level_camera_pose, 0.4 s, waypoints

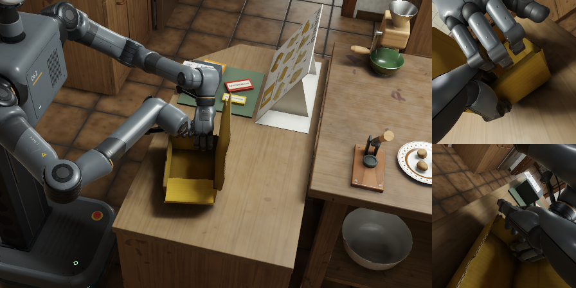R -63 1298 1254, 13 99 -5, 4 4 100, 0, tips 67 95 79, 27 81 105, 6 85 111, -16 79 106. L 4 1350 1312, 4 100 -2, 2 2 100, 5, tips 17 -38 122, 25 -59 124, 6 -60 124, -14 -60 121. Base. Camera 2179, 3 72 70, 100 -4 0
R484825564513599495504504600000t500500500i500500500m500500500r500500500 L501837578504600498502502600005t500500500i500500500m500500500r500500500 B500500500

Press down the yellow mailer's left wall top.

R484827563513599495506504600000i500501501 L501838578504600499502501600000t502494498i500503499m500502499r500501500
